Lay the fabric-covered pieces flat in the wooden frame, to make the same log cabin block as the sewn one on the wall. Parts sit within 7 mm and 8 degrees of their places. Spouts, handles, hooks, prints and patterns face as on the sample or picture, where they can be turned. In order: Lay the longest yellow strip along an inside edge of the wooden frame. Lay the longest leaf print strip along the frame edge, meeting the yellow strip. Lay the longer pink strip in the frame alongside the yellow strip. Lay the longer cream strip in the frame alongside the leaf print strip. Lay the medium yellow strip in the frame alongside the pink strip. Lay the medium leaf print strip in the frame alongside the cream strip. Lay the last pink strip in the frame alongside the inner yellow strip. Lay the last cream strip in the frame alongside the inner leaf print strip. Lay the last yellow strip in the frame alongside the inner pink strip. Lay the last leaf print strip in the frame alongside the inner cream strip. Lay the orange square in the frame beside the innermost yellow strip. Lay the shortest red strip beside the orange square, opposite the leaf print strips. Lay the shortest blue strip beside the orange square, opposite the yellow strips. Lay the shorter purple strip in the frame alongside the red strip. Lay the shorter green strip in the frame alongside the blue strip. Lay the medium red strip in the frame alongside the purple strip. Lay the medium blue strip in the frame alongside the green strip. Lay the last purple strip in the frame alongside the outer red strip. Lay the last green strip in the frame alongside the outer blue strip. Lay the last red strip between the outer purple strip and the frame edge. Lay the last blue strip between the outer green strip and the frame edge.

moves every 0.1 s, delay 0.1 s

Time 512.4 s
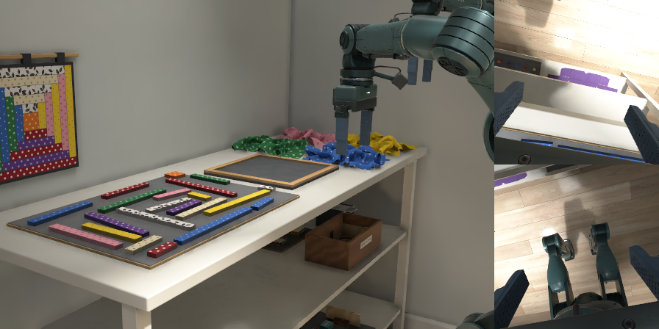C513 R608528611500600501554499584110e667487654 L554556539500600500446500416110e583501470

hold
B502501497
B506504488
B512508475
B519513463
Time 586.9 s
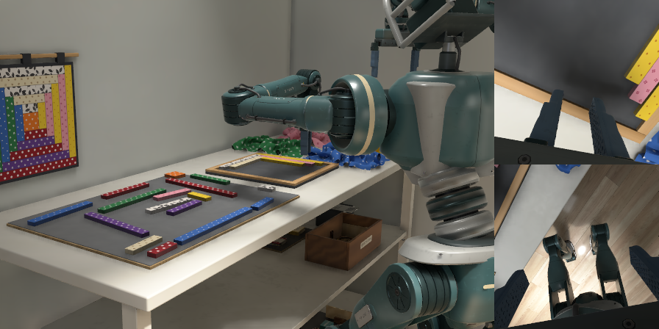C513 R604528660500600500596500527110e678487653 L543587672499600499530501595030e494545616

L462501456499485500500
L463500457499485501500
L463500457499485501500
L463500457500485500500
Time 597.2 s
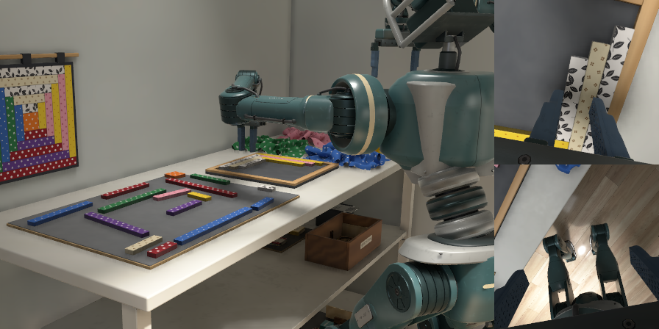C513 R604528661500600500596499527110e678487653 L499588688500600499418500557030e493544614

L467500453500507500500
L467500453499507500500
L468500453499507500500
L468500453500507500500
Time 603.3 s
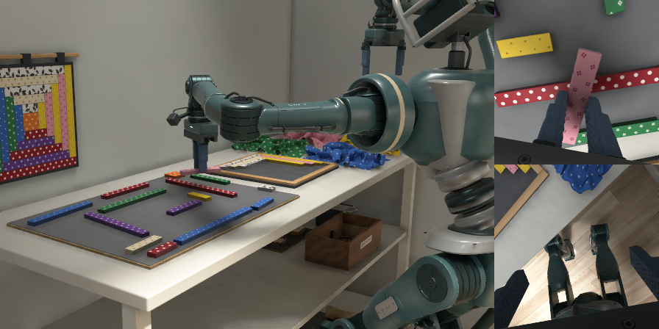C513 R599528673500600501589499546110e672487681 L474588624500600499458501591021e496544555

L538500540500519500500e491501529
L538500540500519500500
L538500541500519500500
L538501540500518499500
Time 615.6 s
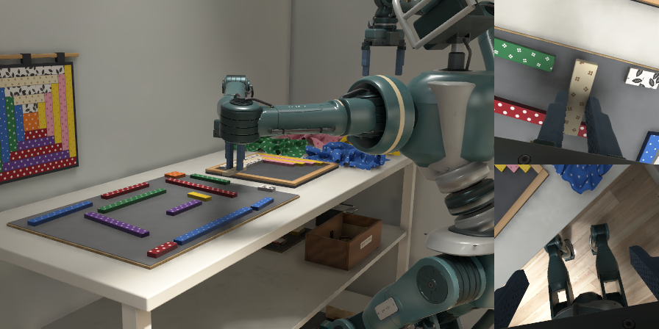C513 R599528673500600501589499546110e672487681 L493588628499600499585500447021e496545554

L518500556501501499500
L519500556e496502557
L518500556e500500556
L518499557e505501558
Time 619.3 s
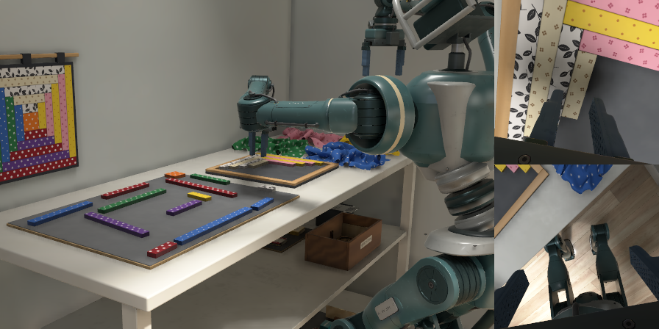C513 R599528673500600500589500546110e672487681 L508592691498600499587501450030e506549618

L484492459500482499500
L483498454500481500500
L484500454499480500500
L483500454499480500500
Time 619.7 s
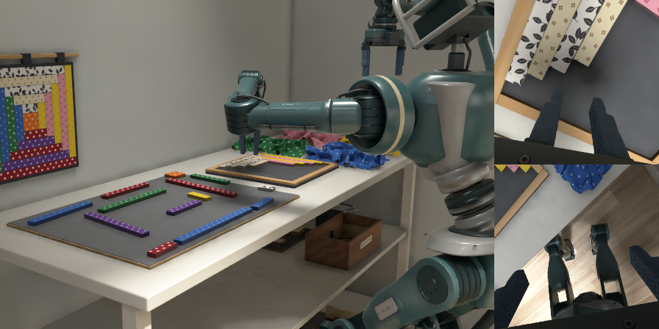C513 R599528673500600500589499546110e672487681 L500588671499600499598501478030e497548598

L483500455500480500500
L483500455500480500500
L483500455500481499500
L483500455499481499500
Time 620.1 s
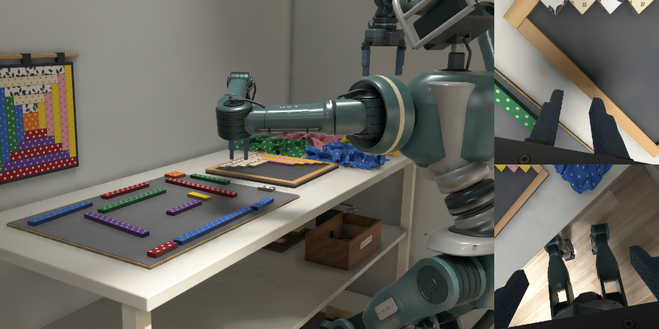C513 R599528673500600500589500546110e672487681 L493588653499600499600501507030e493548579

L483500455499480500500
L483500455500480500500
L483501455500481500500
L483500455500481500500
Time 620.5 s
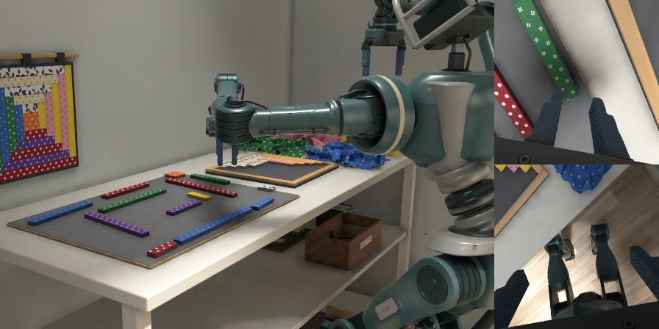C513 R599528673500600500589500546110e672487681 L486588637500600499595500531030e494547565

L483500455500480500500
L483500455500480500500
L484500455499481500500
L484500456500481500500
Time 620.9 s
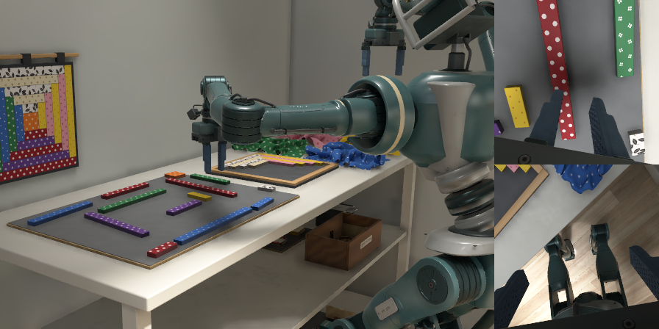C513 R599528673500600500589499546110e672487681 L478589618500600499582501557030e498544548

L484500458500482500500
L487500466500485500500
L490500476499489500500
L495500487
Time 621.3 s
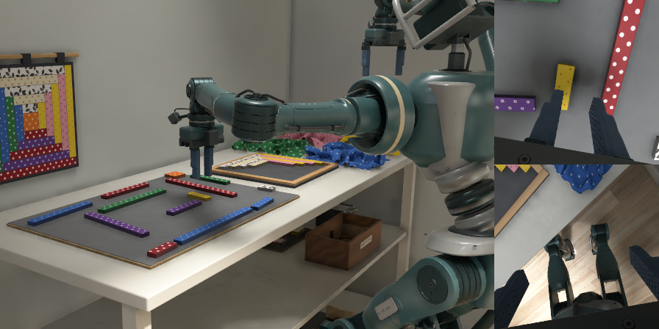C513 R599528673500600500589499546110e672487681 L471589602500600499565501576030e505540535

hold
L500500499500500500500
L500500500
L500501500
L500506500
L500512499
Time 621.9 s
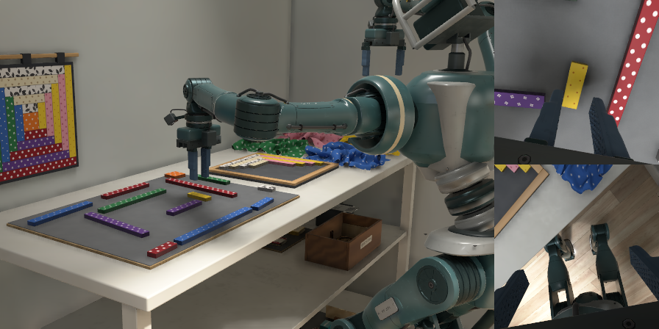C513 R599528673500600500589499546110e672487681 L471589600500600499564501577030e505539534

L500519498
L500523497e501502498
L500522498e501503498
L500515500
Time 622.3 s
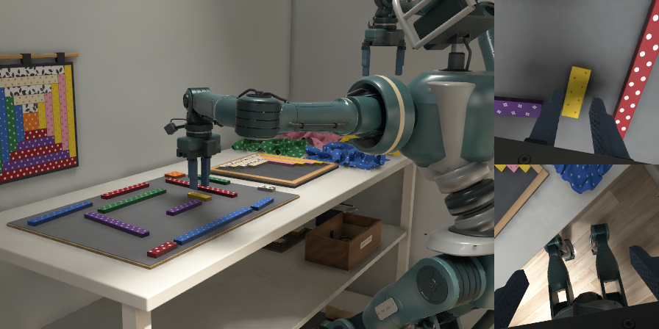C513 R599528673500600500589499546110e672487681 L471596599500600499564501577030e506539533

L500508500
L500503500
hold
L500499500500500500487
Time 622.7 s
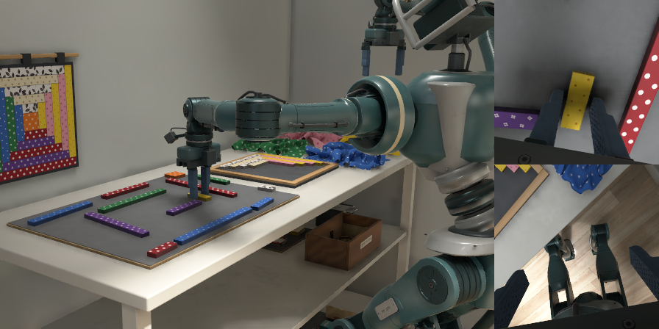C513 R599527673500600500589499546110e672487681 L471600599500600499564501576030e506540533

hold
hold
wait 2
L500500500500500500495
hold
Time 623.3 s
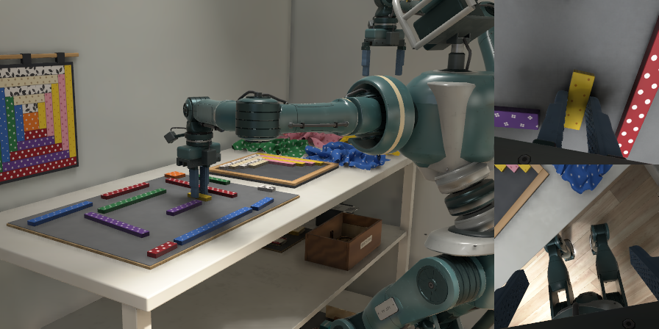C513 R599528673500600500589499546110e672487681 L471600599500600499564501576021e506540533

hold
L500492500
L501483502
L505475512500499500500
L511474524
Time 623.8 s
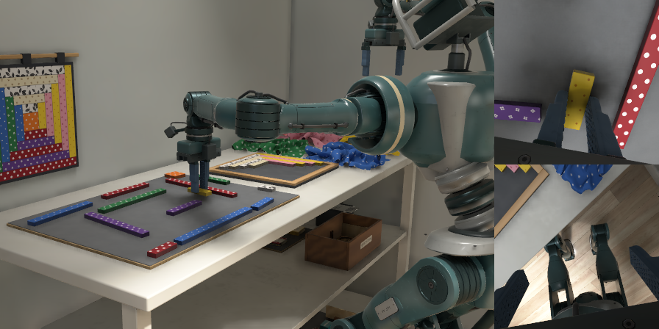C513 R599528673500600500589499546110e672487681 L471595600500600499564501577021e506540533

L517480538500499500500
L521490547500498500500
L524497551500498500500
L524500552500498500500
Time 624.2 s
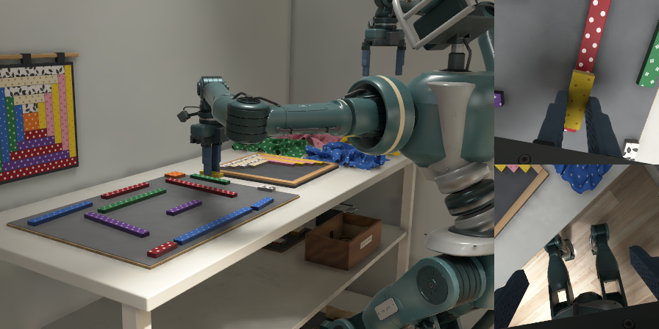C513 R599528673500600501589499546110e672487681 L479588616500600499562501578021e500542543

L524500552500498500500
L523500552500498500500e486505547
L524500553501498500500e490505549
L523500553501498500500e493504551
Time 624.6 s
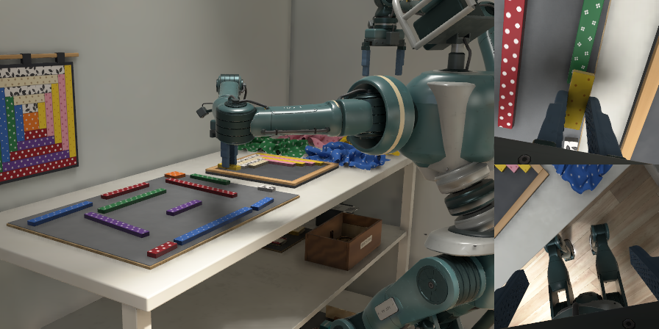C513 R599527673500600501589499546110e672487681 L490588637499600498560502580021e494546561

L524501552500498500500e497507553
L523500552500498500500e500503551
L524500552501498500500e504503553
L524500552501498500500
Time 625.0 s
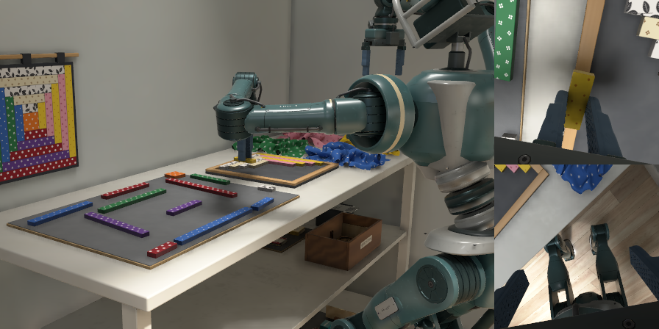C513 R599528673500600500589499546110e672487681 L502588662499600499558502582021e494548589

L524499552501498500500
L523500552500498500500
L523500551500498500500
L522501548
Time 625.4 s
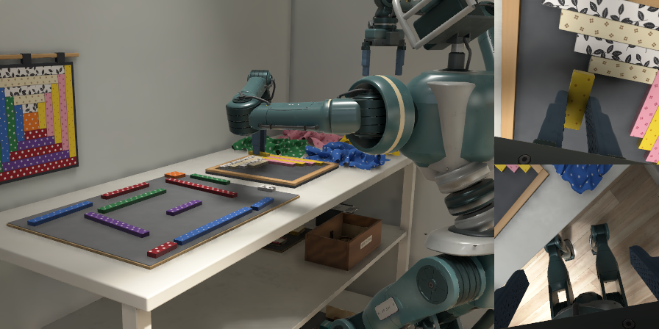C513 R599528673500600501589499546110e672487681 L512588683500600498555502583021e502548610

L518500540501499500500
L513500529501499500500
L506500515
hold
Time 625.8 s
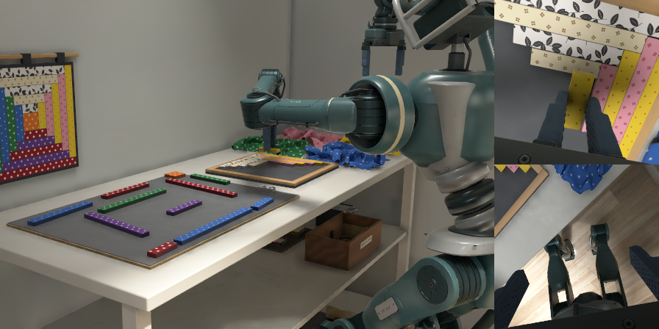C513 R599528673500600501589499546110e672487681 L519588695499600499554501584021e509547622

hold
L500500500
L501501500
L503504499
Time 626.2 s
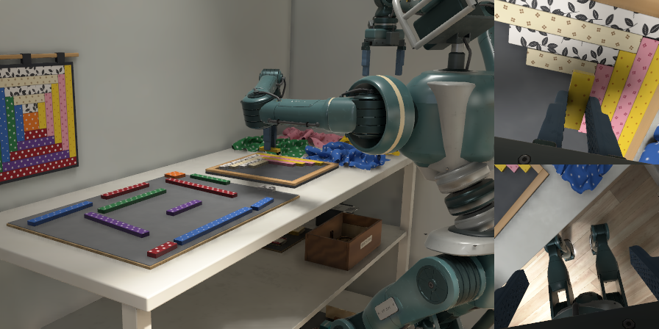C513 R599528673500600500589499546110e672487681 L519588695499600499554501584021e509547622

L506508497
L510515496499500500500
L513519495
L511517496499500500500
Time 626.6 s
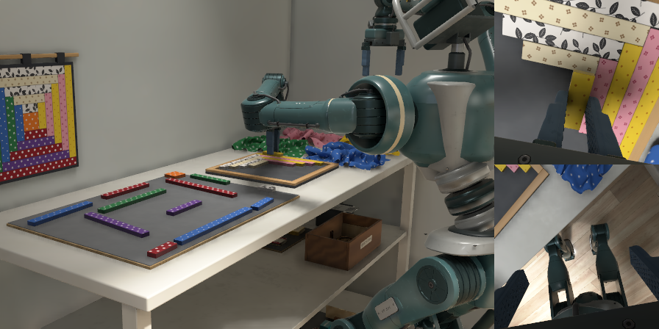C513 R599528673500600500589499546110e672487681 L522594694499600498554502584021e508550621

L507512498
L503508500
L501506500
L499505502
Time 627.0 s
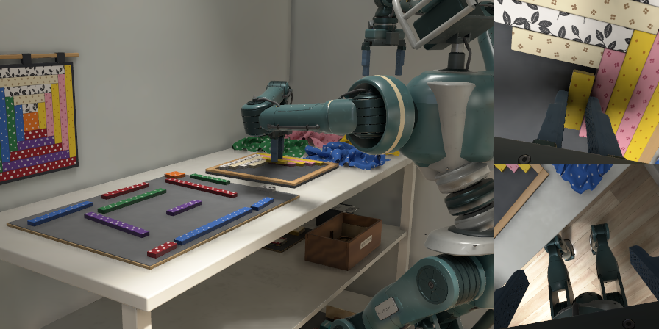C513 R599528673500600500589499546110e672487681 L524598693499600498554502584021e508552621

L498503504
L499502504
L500500503
hold
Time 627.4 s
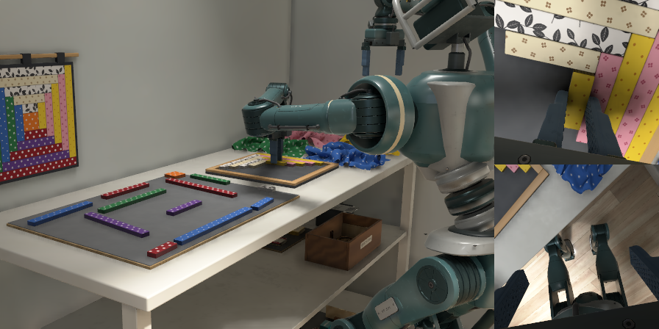C513 R599528673500600500589499546110e672487681 L524599694499600498554502584021e509553622

L500500501500500500510
L500500501500500500505
hold
hold
hold
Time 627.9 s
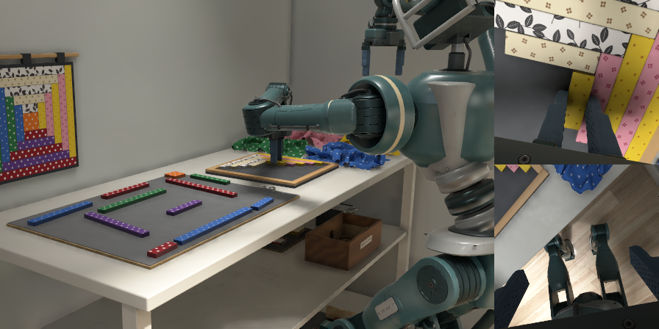C513 R599527673500600501589499546110e672487681 L524599694499600497554503584021e509552622

hold
hold
hold
L500492500500500500504
L499483497
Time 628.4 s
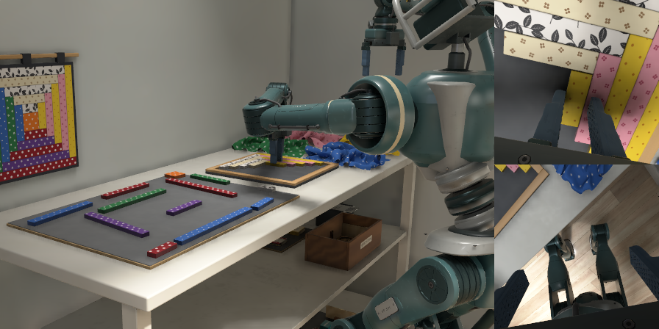C513 R599528673500600500589499546110e672487681 L524598695499600498554503584029e509552622

L498476484
L497476469501499500500
L496484454
L495493445500498500500
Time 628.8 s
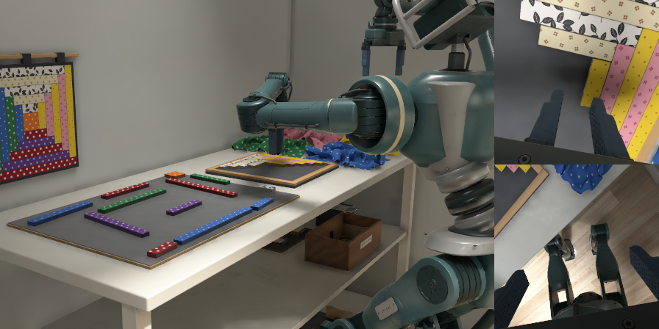C513 R599528673500600500589499546110e672487681 L523589686499600499553502585030e506549617

L494498440
L494500440
L495500441500499499500
L495501440499498499500
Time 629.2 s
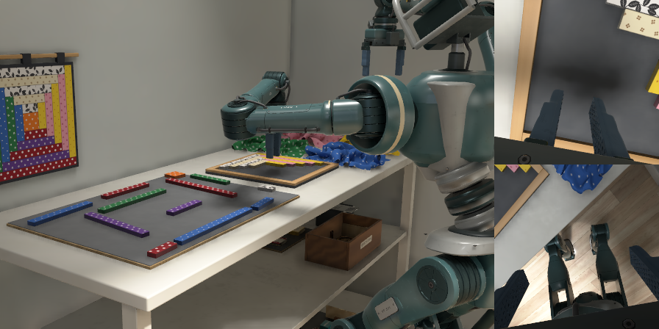C513 R599528673500600500589500546110e672487681 L519588663499600499552501585030e496550596

L495501441
L495501441499499499500
L495501442500498499500
L495501445
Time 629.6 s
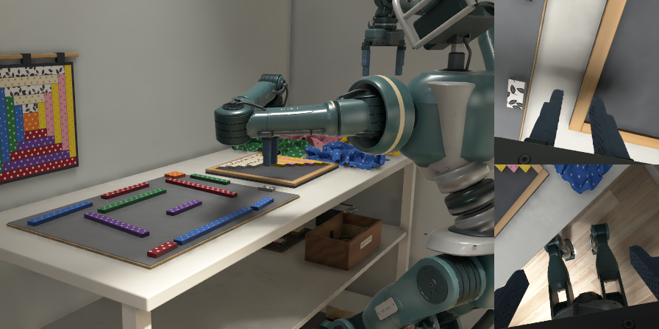C513 R599528673500600500589500546110e672487681 L516588638500600499550501587030e493549572

L496500455
L498500467
L499500482
hold
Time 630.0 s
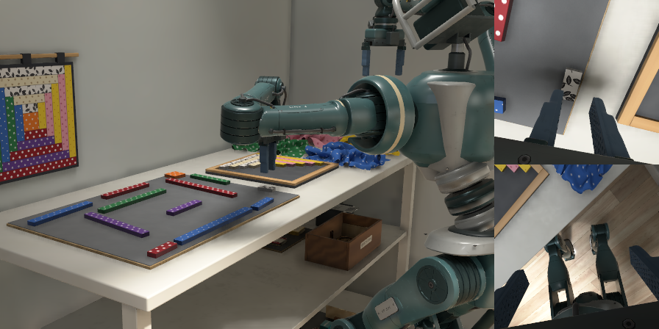C513 R599528673500600500589500546110e672487681 L514588621500600500549500587030e497544550

hold
L499501501500499500500
hold
L500500500
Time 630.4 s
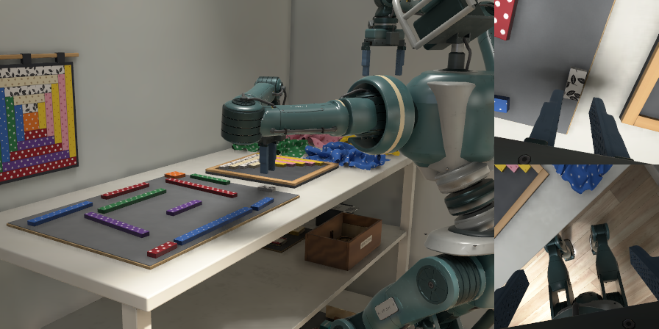C513 R599528673500600500589499546110e672487681 L514589621500600500548500588030e498544548

L500500499
L500505499500501500500
L499511499499502501500
L499519499499502501500
L499524499500503500500
